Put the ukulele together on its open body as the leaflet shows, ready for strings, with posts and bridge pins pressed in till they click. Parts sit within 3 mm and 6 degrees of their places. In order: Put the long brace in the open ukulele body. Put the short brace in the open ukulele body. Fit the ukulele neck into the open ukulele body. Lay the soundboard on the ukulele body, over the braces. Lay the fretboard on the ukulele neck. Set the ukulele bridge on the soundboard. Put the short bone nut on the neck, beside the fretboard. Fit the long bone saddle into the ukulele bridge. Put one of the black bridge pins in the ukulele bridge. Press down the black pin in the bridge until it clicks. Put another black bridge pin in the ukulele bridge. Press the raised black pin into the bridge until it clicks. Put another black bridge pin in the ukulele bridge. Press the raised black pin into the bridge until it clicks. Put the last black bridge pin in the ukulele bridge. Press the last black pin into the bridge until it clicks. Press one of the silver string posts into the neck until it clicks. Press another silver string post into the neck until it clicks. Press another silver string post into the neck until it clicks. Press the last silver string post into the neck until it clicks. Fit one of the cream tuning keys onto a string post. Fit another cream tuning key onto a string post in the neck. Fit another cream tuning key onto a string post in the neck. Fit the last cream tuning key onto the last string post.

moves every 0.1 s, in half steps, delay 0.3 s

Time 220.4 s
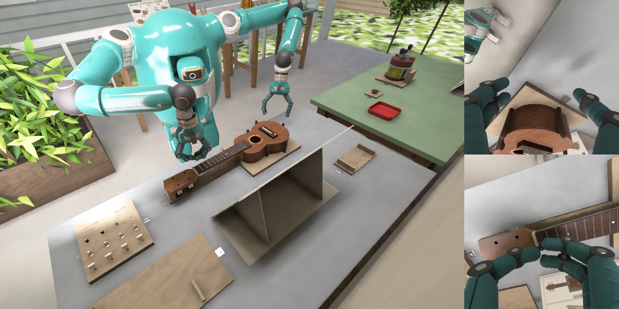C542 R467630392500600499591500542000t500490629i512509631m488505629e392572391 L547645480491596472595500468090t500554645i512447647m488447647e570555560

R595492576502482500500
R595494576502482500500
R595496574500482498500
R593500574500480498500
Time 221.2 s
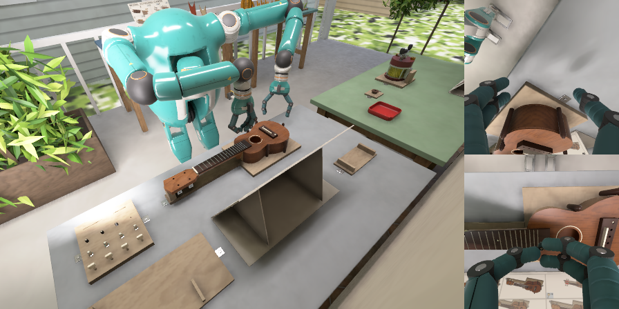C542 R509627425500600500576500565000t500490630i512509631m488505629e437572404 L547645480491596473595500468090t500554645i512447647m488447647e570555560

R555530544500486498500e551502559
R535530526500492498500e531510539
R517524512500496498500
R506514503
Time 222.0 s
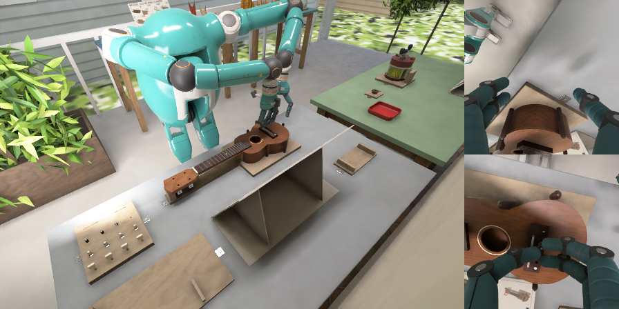C542 R532636444501600500563499578000t500490630i512509631m488505629e459575426 L547645480491596472595500468090t500554645i512447647m488447647e570555560

R500510498
R500508500
R500506500500502500500
hold
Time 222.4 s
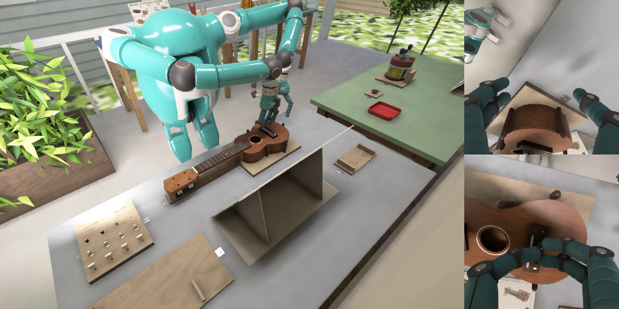C542 R533636444501600500563500578000t500490630i512509631m488505629e459575426 L547645480491596472595500468090t500554645i512447647m488447647e570555560

hold
hold
hold
R502502500500498502500
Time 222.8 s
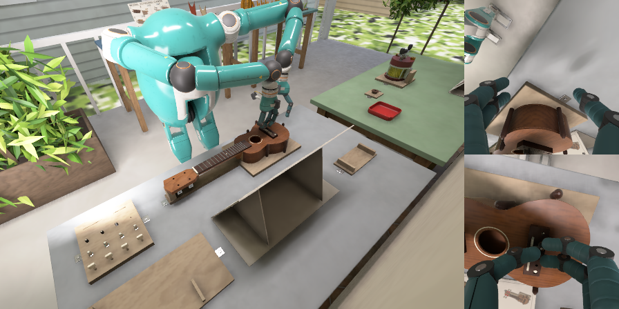C542 R532638444501600499563500577000t500490630i512509631m488505629e459576426 L547645480491596472595500468090t500554645i512447647m488447647e570555560

hold
R500500500500500500500t500503498i500496498
Rt500502499i500499500m500499500
R500500500
hold
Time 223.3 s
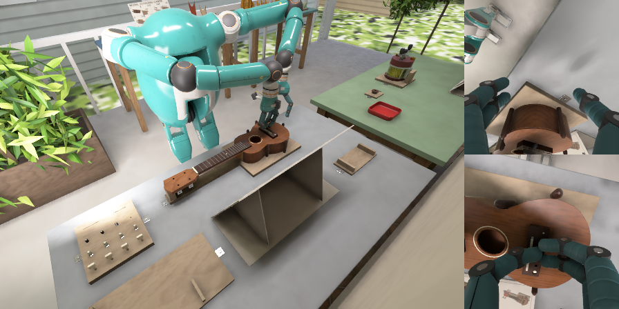C542 R533638444500600499563500578000t500492628i512504629m488505629e460576427 L547645480491596472595500468090t500554645i512447647m488447647e570555560

Rt500501500i500499500m500499500
hold
hold
Rt500501500m500499500
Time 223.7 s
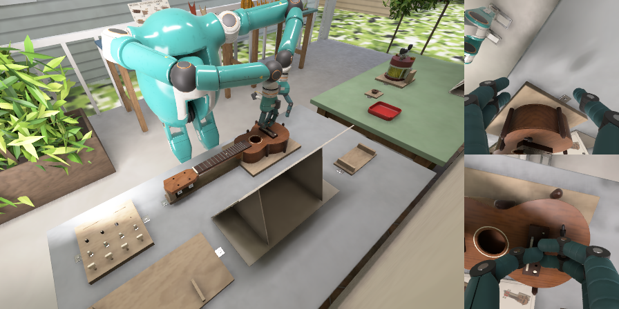C542 R533638444500600499563500578000t500493628i512504629m488504629e460576427 L547645480491596472595500468090t500554645i512447647m488447647e570555560

Ri500499500
hold
Rt500502499
Rt500501500
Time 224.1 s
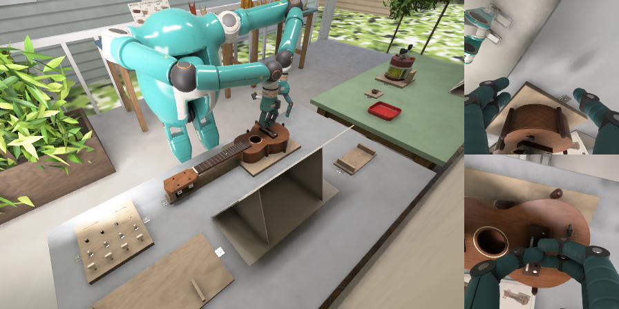C542 R533638444500600499563500578000t500493628i512504629m488504630e460576427 L547645480491596472595500468090t500554645i512447647m488447647e570555560

hold
hold
R503492506
R506486513500502500500t500498500i500503500m500503500
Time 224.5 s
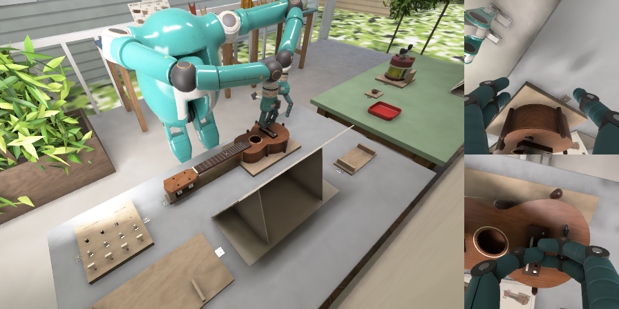C542 R533638444500600499563500578000t500493629i512504630m488504630e460576427 L547645480491596472595500468090t500554645i512447647m488447647e570555560

R509490525t500494501i500508501m500507501
R512498533500504500500t500491501i500510501m500510501
R512500535500504500500
R512500535500504500500t500496500
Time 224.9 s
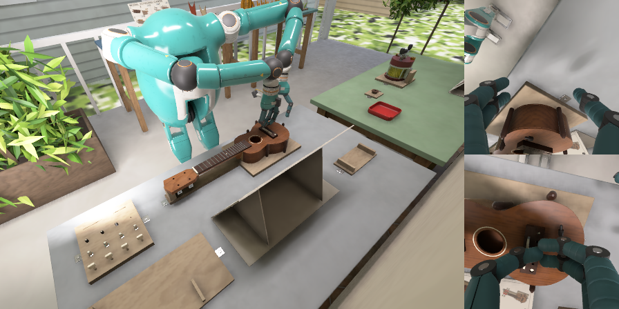C542 R534636446500600499564500577000t500492629i512505630m488505630e461575428 L547645480491596472595500468090t500554645i512447647m488447647e570555560

R511500527500504500500i500502500
R508500519
R503500512
hold
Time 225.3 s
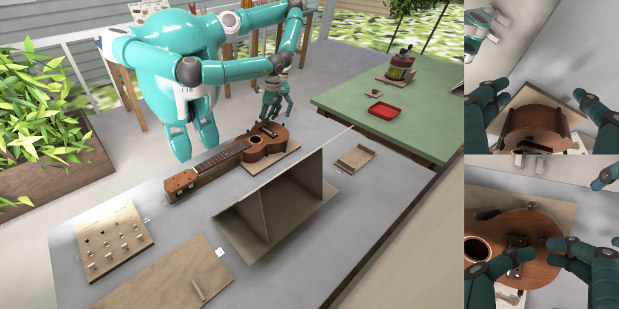C542 R536636453500600500566500575012t500484630i512514631m488514631e464575433 L547645480491596472595500468090t500554645i512447647m488447647e570555560

hold
hold
R500512498
R500522498500502498500
R500520500
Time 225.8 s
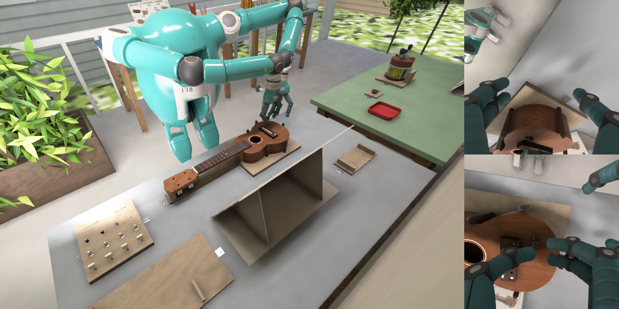C542 R537636455500600499566500575013t500484630i512514631m488514631e465575435 L547645480491596472595500468090t500554645i512447647m488447647e570555560

R500516500
R500512500
R500510500
hold
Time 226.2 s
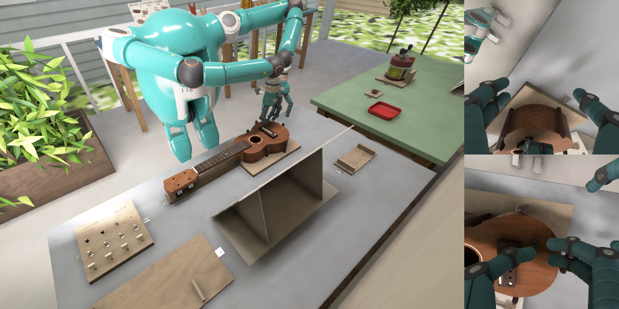C542 R537640455501600499567500574013t500484630i512514631m488514631e465577435 L547645480491596472595500468090t500554645i512447647m488447647e570555560

hold
R502500504
R507500507
R507502507
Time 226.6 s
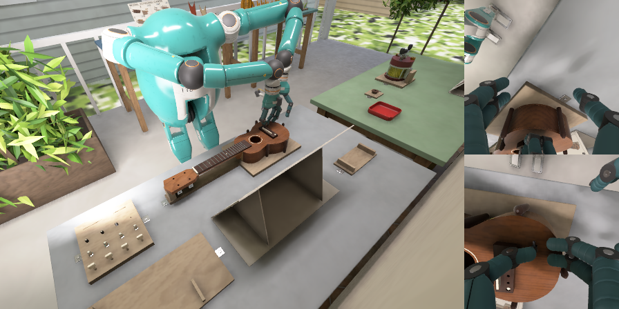C542 R537642455501600499567500574013t500484629i512514631m488514631e464578435 L547645480491596472595500468090t500554645i512447647m488447647e570555560

R507500507
R507500507
R507500507
R507502507
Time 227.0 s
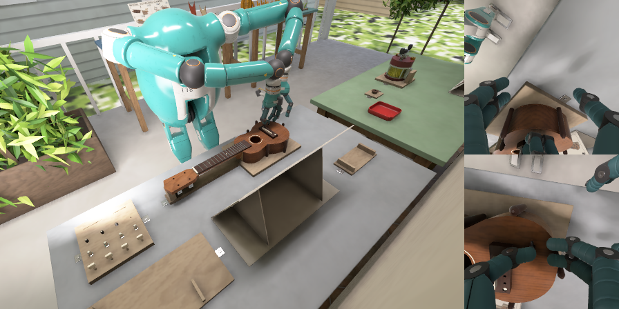C542 R538642456501600499567500574013t500485629i512514631m488514631e465578437 L547645480491596472595500468090t500554645i512447647m488447647e570555560

R507502507
Rt500500501
R502500502
R500492498
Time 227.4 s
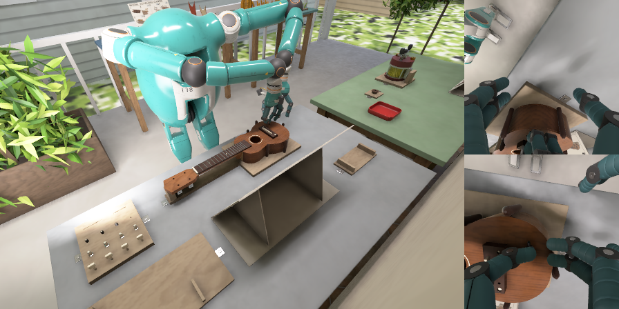C542 R539642458501600499567500574013t500485629i512514631m488514631e467577440 L547645480491596472595500468090t500554645i512447647m488447647e570555560

R498486496
R493480495
R493480493
R495488494
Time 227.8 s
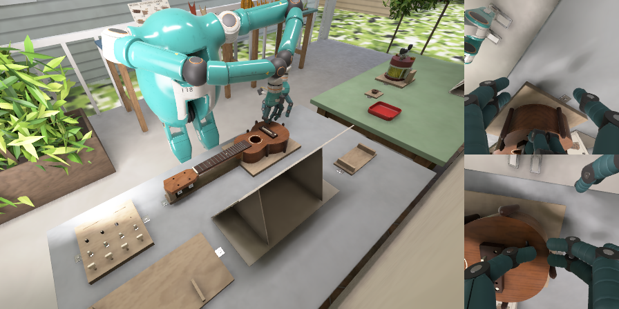C542 R540641458501600499567500574013t500485630i512514631m488514631e467577440 L547646480491596472595500468090t500554645i512447647m488447647e570555560

hold
R500500500
hold
hold
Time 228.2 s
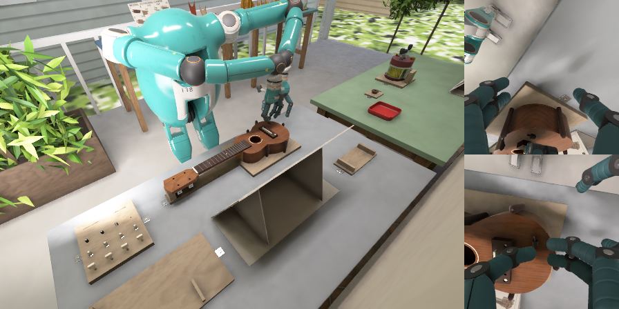C542 R539637457501600499567500574013t500484630i512514631m488514631e466576438 L547645480491596472595500468090t500554645i512447647m488447647e570555560

R500498498500508502500
R500496496500520502500
R499496494498532502500
R499498492498542502500e502492502
R499500490496548502500
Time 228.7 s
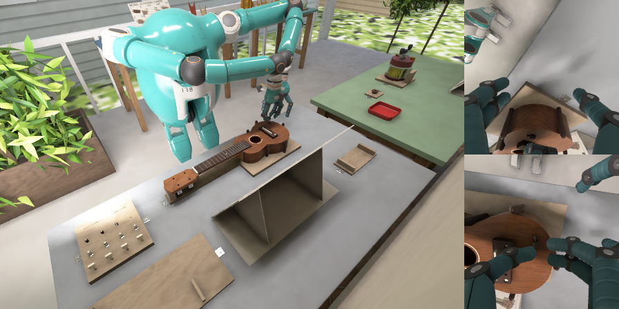C542 R539637457501600499569500573013t500484630i512514631m488514631e466575438 L547645480491596472595500468090t500554645i512447647m488447647e570555560

R497500488496550502500
R497502492496542502500
R499504492496534502500
R500504496498524500500
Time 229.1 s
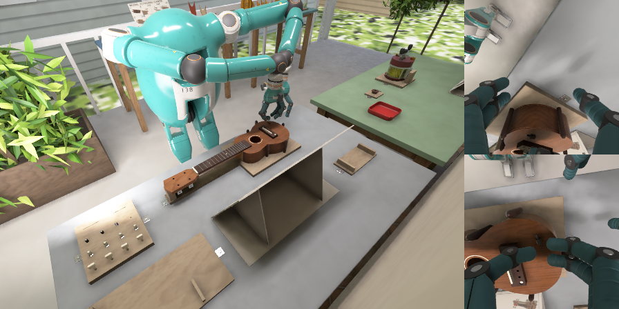C542 R538637455499600498587502549013t500484630i512514631m488514631e467574439 L547645480491596472595500468090t500554645i512447647m488447647e570555560

R500504496500516500500
R500502498500508500500
hold
hold
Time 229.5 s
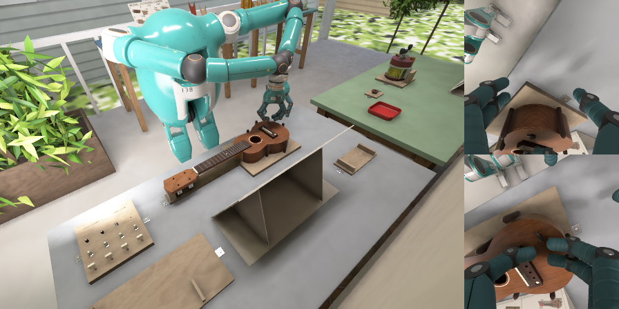C542 R538637454497600496597504524013t500484630i512514631m488514631e467575439 L547645480491596472595500468090t500554645i512447647m488447647e570555560

hold
R500510500498496500500
R498518500498494500500
hold
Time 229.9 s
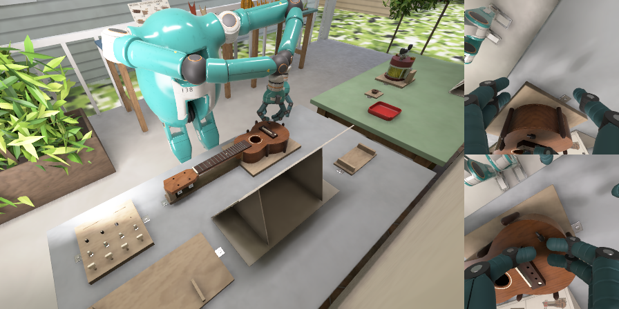C542 R538637453497600497598504521013t500484630i512514631m488514631e467575440 L547645480491596472595500468090t500554645i512447647m488447647e570555560

R500504500
R502506500
R500512500
R500516500
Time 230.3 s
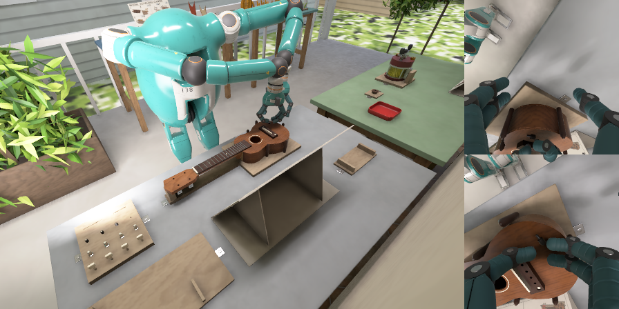C542 R538640453497600496597504523013t500484630i512514631m488514631e467576440 L547645480491596472595500468090t500554645i512447647m488447647e570555560

R500514500
R500508502
hold
hold
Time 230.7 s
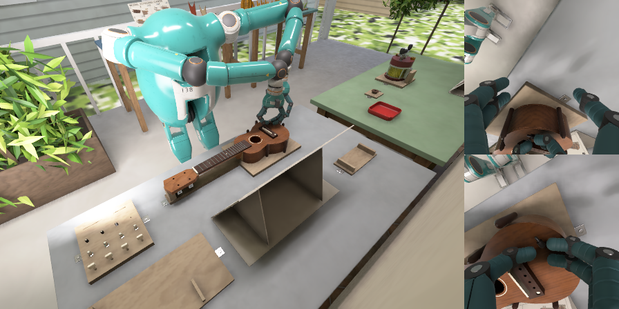C542 R538642453497600496597504523013t500484630i512514631m488514631e467577440 L547645480491596472595500468090t500554645i512447647m488447647e570555560

Rt500505500i500496500m500495500
Ri500495500
Rt500505500i500495500m500495500
Rt500504500i500495500m500495500
Rt500504500i500495500m500495500
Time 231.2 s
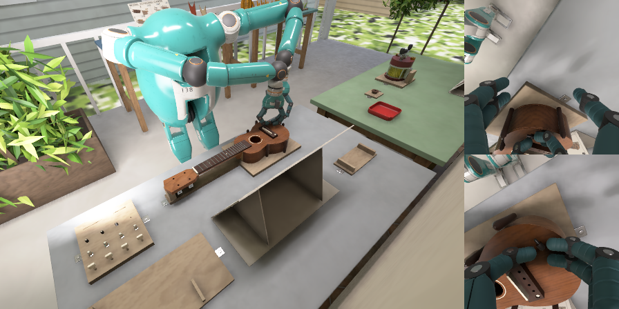C542 R538643454497600496597504523011t500485630i512514631m488514631e467578441 L547645480491596472595500468090t500554645i512447647m488447647e570555560

Rt500499499i500499499m500498499
Rt500501498i500498498
Rt500502497i500497497m500499498
Ri500498499
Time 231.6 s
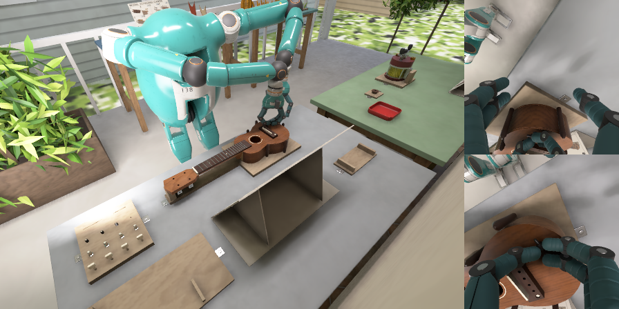C542 R538643454497600496597504523000t500491631i512509631m488507631e467578441 L547645480491596472595500468090t500554645i512447647m488447647e570555560

Rt500503498i500497498
Ri500497499m500499500
Rt500503499
hold
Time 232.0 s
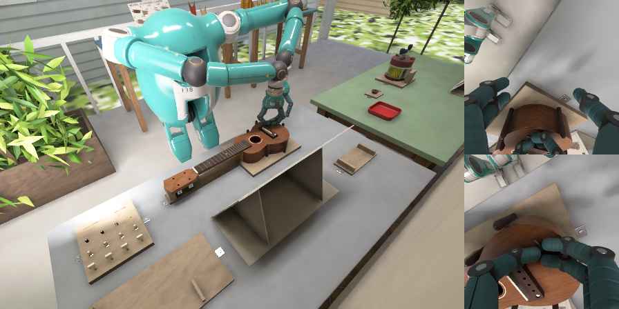C542 R538643453497600496597504523000t500490629i512509631m488506629e467578441 L547645480491596472595500468090t500554645i512447647m488447647e570555560

R500498500
R500490498
R496478496500498500500i500496498
R485464490498496496500
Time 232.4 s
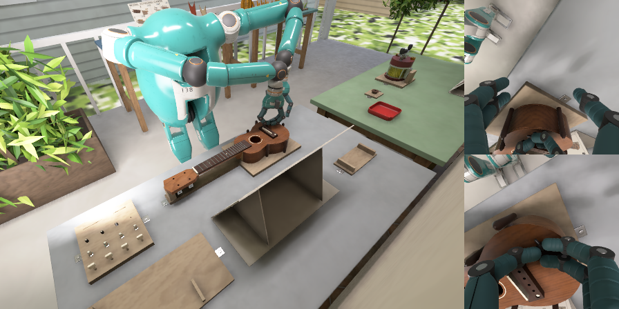C542 R538643453497600496597504523000t500491629i512509631m488505629e467578441 L547645480491596472595500468090t500554645i512447647m488447647e570555560

R471456477497494494500
R453460457499492490500e447480409
R435466445498488484500
R420472437496484482500
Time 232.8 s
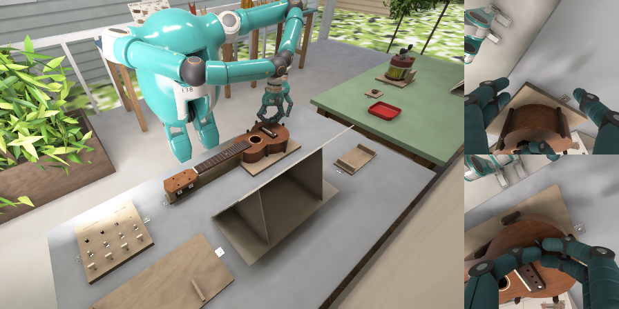C542 R536638453498600495597503525000t500491630i512509631m488505629e465576437 L547645480491596472595500468090t500554645i512447647m488447647e570555560

R411476428494482483500
R406482422492482483500
R404488422492482481500
R404494422492484483500e363496433
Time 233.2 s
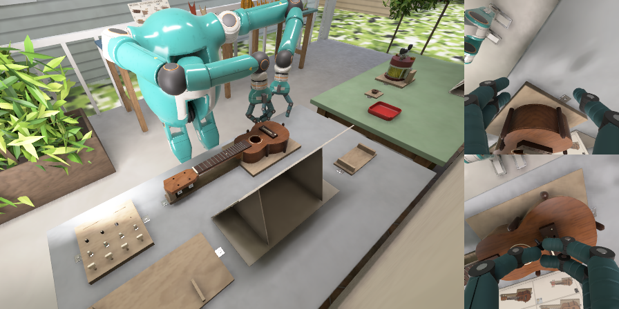C542 R523630441510599492594493533000t500491630i512509631m488505629e450573414 L547645480491596472595500468090t500554645i512447647m488447647e570555560

R404496420492484485500
R404500420492484485500
R404502420492486485500
R404504418492486485500
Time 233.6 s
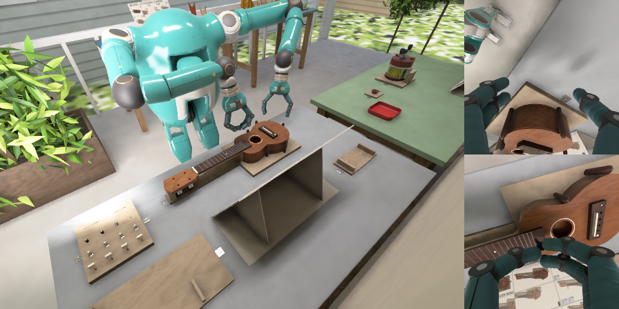C542 R503627424526596488587483546000t500491630i512509631m488505629e421573397 L547645480491596472595500468090t500554645i512447647m488447647e570555560

R404506418490486483500
R406510420490488485500
R406514420490488485500e367472535
R406516420488486485500
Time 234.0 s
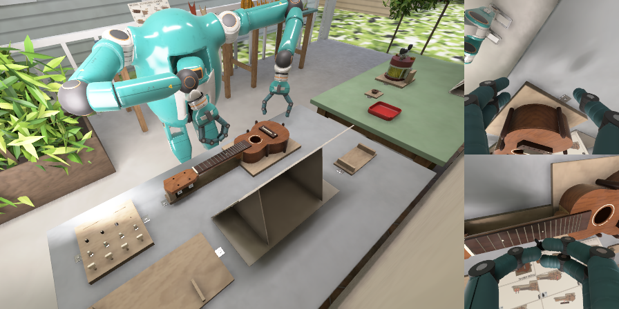C542 R482627406539591486579476557000t500491630i512509631m488505629e388572392 L547645480491596472595500468090t500554645i512447647m488447647e570555560

R404516420488486483500
R404518420488488483500
R406524420488488483500
R415526427486488483500i500495497
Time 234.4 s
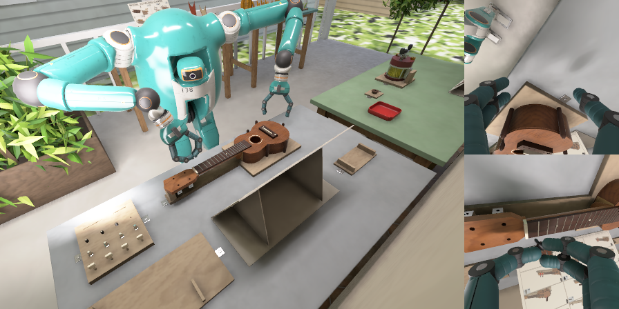C542 R461630388551585483569472567000t500491630i512509631m488505629e358567399 L547646480491596472595500468090t500554645i512447647m488447647e570555560

R428522438486490485500
R437522445486490487500e469512526
R439526447486490487500e469536526
R438532449488490487500e471552526
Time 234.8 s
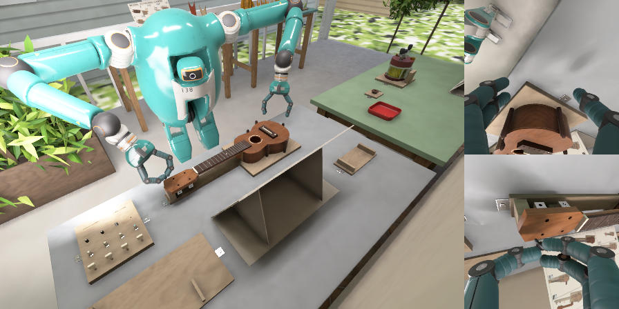C542 R441634371562576481559470575000t500491630i512509631m488505629e342561409 L547645480491596472595500468090t500554645i512447647m488447647e570555560

R438536449489492489500
R444540454487492489500
R453546461487492489500
R469544473491496491500e498574518
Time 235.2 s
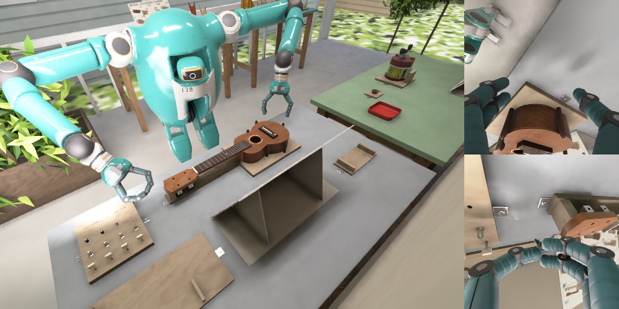C542 R428640359571568479550472582000t500491630i512508631m488505629e335568415 L547646480491596472595500468090t500554645i512447647m488447647e570555560

R482532486e502556514
R493516495
hold
R500500500
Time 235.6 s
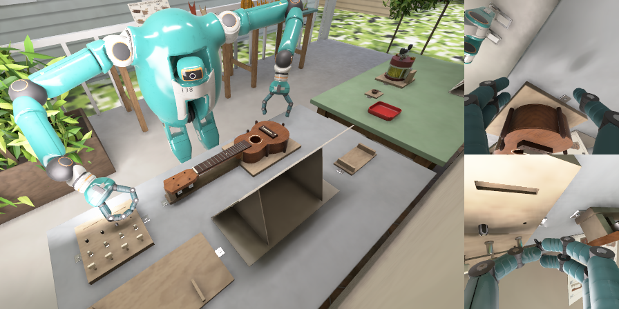C542 R418649350577560478544475586000t500491630i512508631m488505629e333584419 L547645480491596472595500468090t500554645i512447647m488447647e570555560

hold
R500502500
R500506500500498500500
R500512502
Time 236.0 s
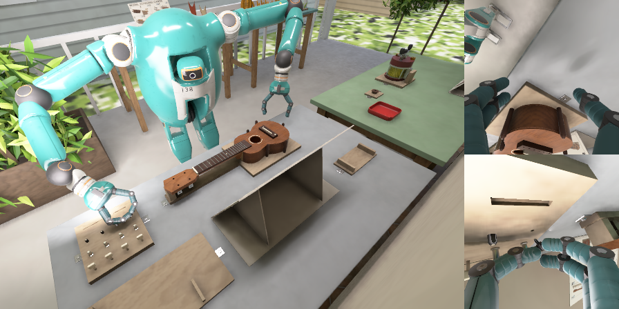C542 R417651350577560477544476586000t500491630i512508631m488505629e333587420 L547645480491596472595500468090t500554645i512447647m488447647e570555560

R500512500
R500510500
R502506500
R500506502
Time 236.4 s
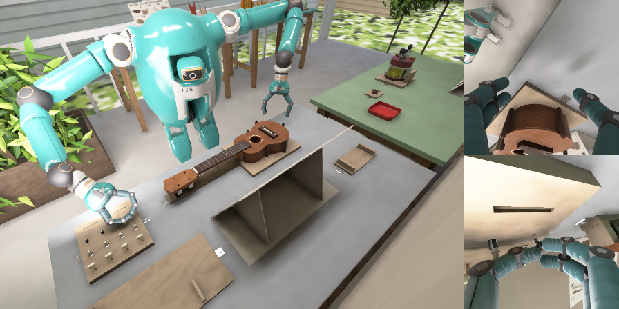C542 R417653350577560478544476587000t500491630i512508631m488505629e334588420 L547645480491596472595500468090t500554645i512447647m488447647e570555560

hold
hold
R500502500
hold
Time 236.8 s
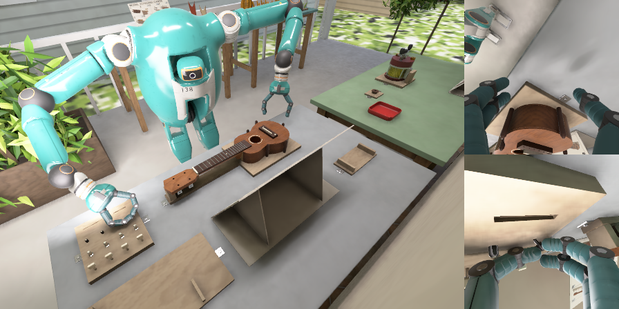C542 R417654350577560478544476587000t500491629i512508631m488505629e334590420 L547645480491596472595500468090t500554645i512447647m488447647e570555560

hold
hold
R500504498
R498504498
R496502498
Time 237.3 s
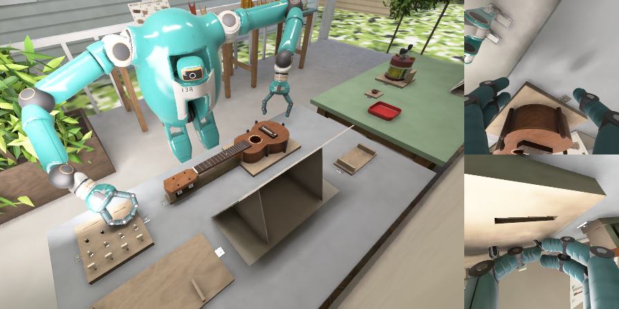C542 R417654350577560478544476587000t500491629i512508631m488505629e334590420 L547645480491596472595500468090t500554645i512447647m488447647e570555560

R494502499
R492502499
R492502499
hold
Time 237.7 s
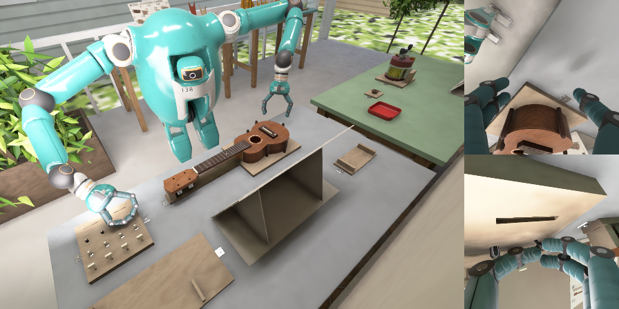C542 R417654350577560478544476587000t500491629i512509630m488505629e334590420 L547646480491596472595500468090t500554645i512447647m488447647e570555560

R494504499e499512506
R492504499e499516506
hold
hold
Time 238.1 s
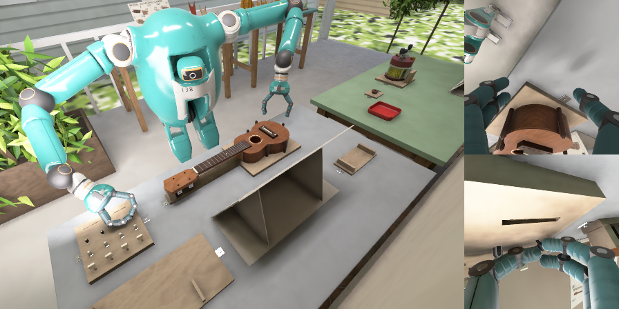C542 R416654350577560478543475587000t500491629i512509630m488505629e334590421 L547646480491596472595500468090t500554645i512447647m488447647e570555560

R496504498
hold
hold
R496506498
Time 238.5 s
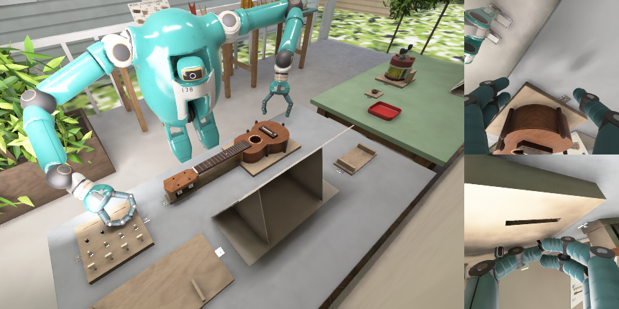C542 R415654349577560478543476587000t500491629i512509631m488505629e334592422 L547646480491596472595500468090t500554645i512447647m488447647e570555560

hold
Rt500501500i500494497
Ri500496498
Ri500498499
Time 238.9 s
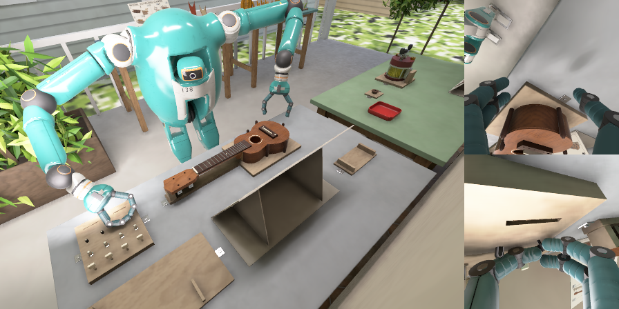C542 R415654349577560478543476587000t500491629i512509631m488505629e334592422 L547645480491596472595500468090t500554645i512447647m488447647e570555560

Rt500499500i500501500m500501500
Rt500498500i500502500m500503500
Rt500496500i500503500m500504500
Rt500495500i500504500m500505500
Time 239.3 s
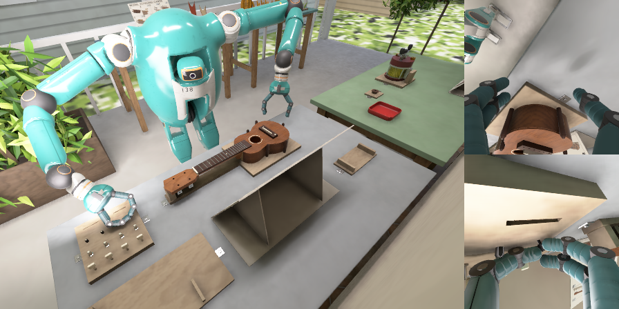C542 R415654349577560478544476587000t500491630i512509631m488505629e334592422 L547646480491596472595500468090t500554645i512447647m488447647e570555560

Rt500494500i500505500m500506501
Rt500495500i500505501m500505501
Ri500505501m500504501
Rt500497500i500504501
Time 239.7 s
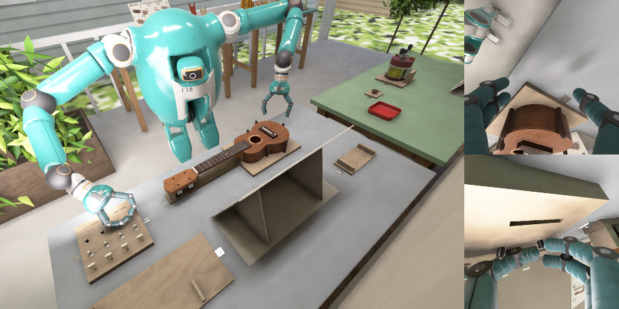C542 R415654349577560478544476587005t500488630i512512630m488508629e334592422 L547646480491596472595500468090t500554645i512447647m488447647e570555560

Ri500501501
Ri500498500
Ri500497500
hold
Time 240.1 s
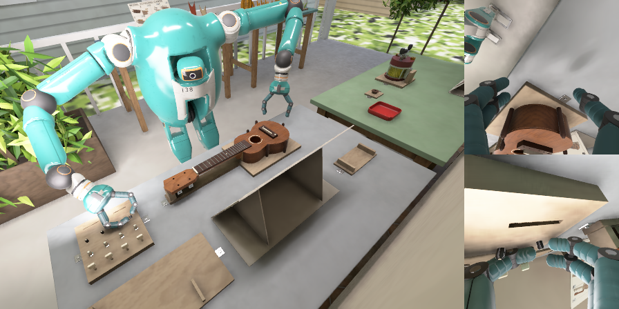C542 R415654349577560478544476587014t500484629i512517631m488514630e334592422 L547645480491596472595500468090t500554645i512447647m488447647e570555560

Rt500499501i500498500
R498502500502500500500
R498490500
R498478498504502502500t500500501
R500478498511508509500
R502490500522514518500t500501500
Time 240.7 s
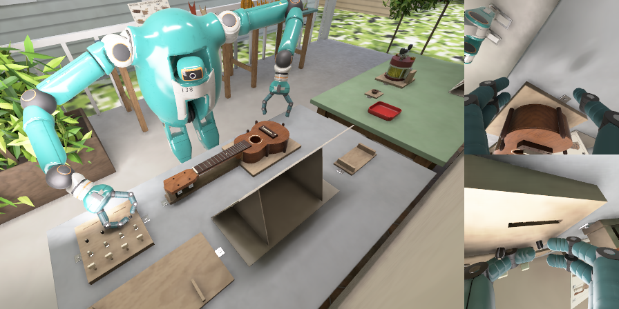C542 R415654349577560478544476587014t500483629i512515631m488514630e334592422 L547645480491596472595500468090t500554645i512447647m488447647e570555560

R502496500533522524500t500501500
R502496498538530530500
R500496498538536536500
R498498498537540538500
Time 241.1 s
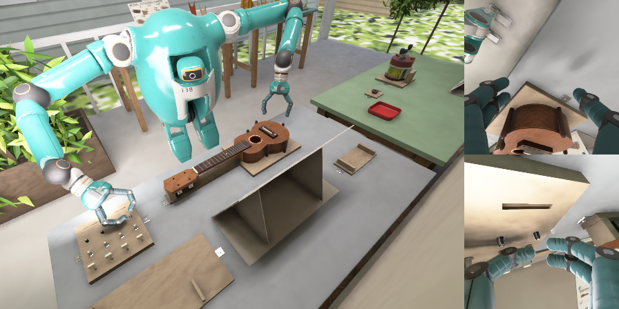C542 R415651349571567480550471581014t500483630i512514631m488514630e334584419 L547645480491596472595500468090t500554645i512447647m488447647e570555560

R498500498535542538500
R500500498531544539500
R502500498527544539500
R502500498523542540500
